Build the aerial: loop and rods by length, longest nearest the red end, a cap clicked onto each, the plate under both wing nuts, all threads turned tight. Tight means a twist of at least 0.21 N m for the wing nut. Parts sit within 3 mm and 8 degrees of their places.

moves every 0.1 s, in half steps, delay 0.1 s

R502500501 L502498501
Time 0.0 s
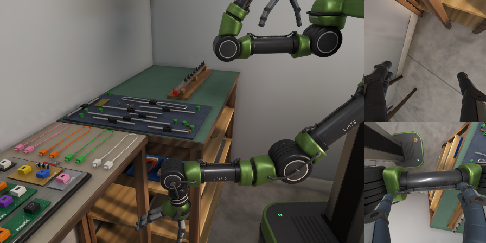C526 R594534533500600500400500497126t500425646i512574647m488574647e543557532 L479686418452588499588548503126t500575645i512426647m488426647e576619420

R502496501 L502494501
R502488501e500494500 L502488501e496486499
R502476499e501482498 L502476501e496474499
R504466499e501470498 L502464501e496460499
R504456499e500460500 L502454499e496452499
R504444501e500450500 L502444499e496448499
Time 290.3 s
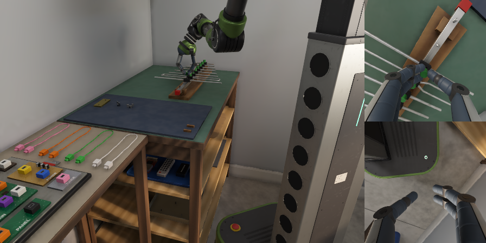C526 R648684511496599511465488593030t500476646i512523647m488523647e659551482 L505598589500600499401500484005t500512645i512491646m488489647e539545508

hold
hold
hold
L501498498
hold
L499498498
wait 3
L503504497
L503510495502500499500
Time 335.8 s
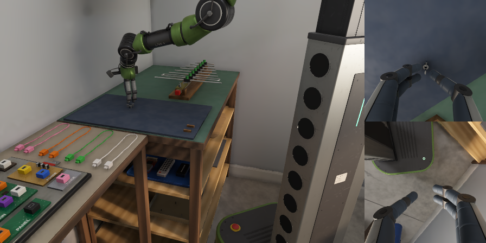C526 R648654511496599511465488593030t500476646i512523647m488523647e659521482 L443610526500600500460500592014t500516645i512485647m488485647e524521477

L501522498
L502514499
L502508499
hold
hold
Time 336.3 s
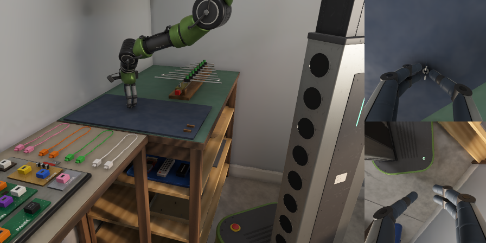C526 R648654511496599511465488593030t500476646i512523647m488523647e659521482 L443614526500600500460500592014t500516645i512485647m488485647e521520478

L502500499
Lt500496500i500505500m500505500
hold
Lt500496500i500505500m500505500
Lt500496501i500506500m500506500
Lt500496501i500506500m500505500
Lt500495500i500506500m500505500
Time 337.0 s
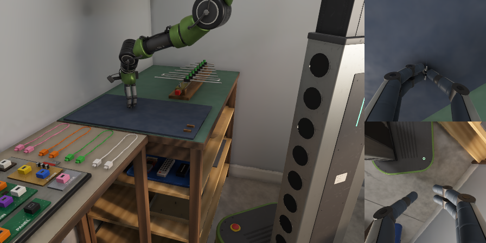C526 R648654511496599511465488593030t500476646i512523647m488523647e659521482 L443614526500600500460500592004t500511645i512490647m488491647e521520478

Lt500498499i500501499m500501499
Lt500495497i500503498m500503498
Lt500493496i500505497m500505497
Lt500494497
L500498500m500505498
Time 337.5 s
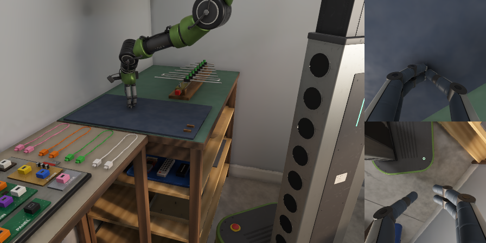C526 R648654511496599511465488593030t500476646i512523647m488523647e659521482 L443614526500600500460500592000t500509645i512493647m488493646e521520478

hold
L500490500
L502476499
L502454499
L506430502500504500500
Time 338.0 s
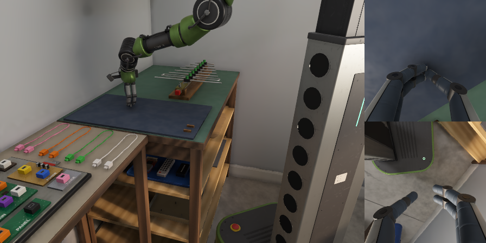C526 R648654511496599511465488593030t500476646i512523647m488523647e659521482 L443612526500600500460500592000t500508645i512493646m488493646e522521478

L521410514500508500500
L545402534500512500500
L575418559500516500500
L599450580501518498500
L614478592501520498500
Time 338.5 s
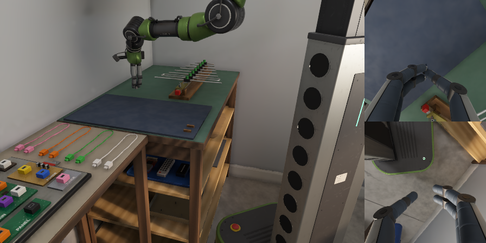C526 R648654511496599511465488593030t500476646i512523647m488523647e659521482 L452593534500600500468500595000t500508645i512493646m488493646e531523475

L618494595501522498500
L620498596500522500500
L618498595502520501500
L613498590502518501500
L602498583502516499500
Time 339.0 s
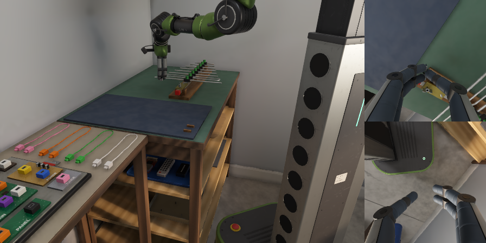C526 R648654511496599511465488593030t500476646i512523647m488523647e659521482 L478592555499600500483500599000t500508645i512493646m488493646e539524475

L585498570501512498500
L567500553501508498500
L545500534
hold
L507498504
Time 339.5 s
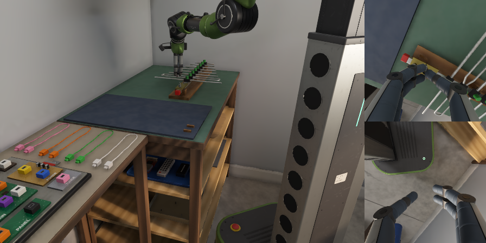C526 R648654512496599511465488593030t500476646i512523647m488523647e659521482 L494592569500600499491500600000t500508645i512493646m488493646e540524478

hold
hold
hold
hold
L499498498
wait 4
B502495505
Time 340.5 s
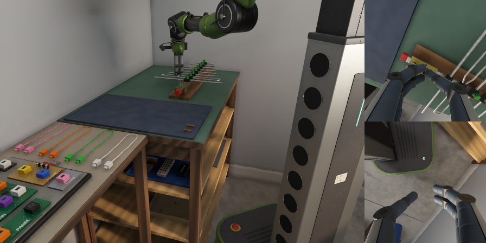C526 R648654511496599511465488593030t500476646i512523647m488523647e659521482 L494592569500600500491500600000t500508645i512493646m488493646e540524478

B507486513
B512475523
B517466531
B521458539
B525451546
